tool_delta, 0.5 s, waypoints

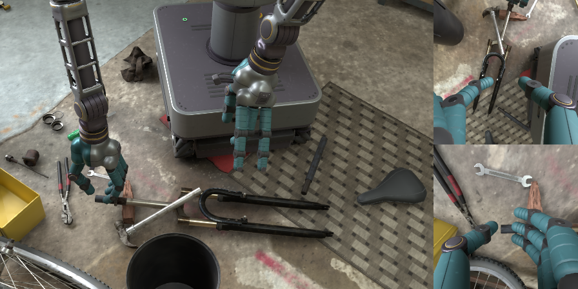R -298 1318 900, -2 99 -14, 100 2 -2, 32, tips 0 -34 232, 37 31 234, 0 27 233, -37 27 233. L 117 1030 943, -25 97 -7, -25 1 97, 60, tips 0 46 232, 37 -164 206, 0 -43 235, -37 -164 207. Camera 1402, 5 76 65, 100 -7 0

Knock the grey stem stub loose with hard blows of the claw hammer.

R505499510505503500499t500501500i500500500m500499503r500501502 L486496490500500500501t500500500i500500500m500500500
